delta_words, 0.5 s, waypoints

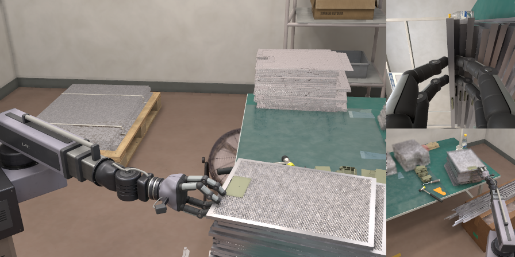R 42 669 996, 94 0 -34, 0 100 0, 4, tips 18 -9 145, 18 11 148, -18 12 148, -18 -9 147. Camera 872, -1 43 90, 100 3 0

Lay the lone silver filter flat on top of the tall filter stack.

R up 2 tipright 1 open 20t500487501i500512499m500512499r500487500
